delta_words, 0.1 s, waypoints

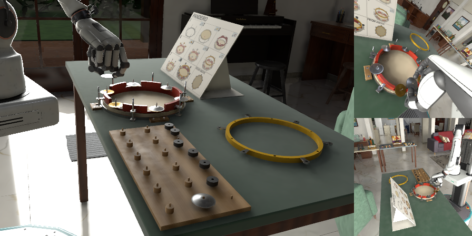R -212 338 1145, 2 100 -1, 89 -2 -46, 21, tips 24 37 155, 24 95 157, 9 63 94, -14 59 84, -30 58 76. Base. Camera 426, 2 38 92, 100 -6 0

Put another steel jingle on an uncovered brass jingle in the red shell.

R left 9 down 34 away 18 tipaway 1 ccw 2 tipleft 1 close 15t500502498i500498499m500500500r500500500l500500500 B500500500
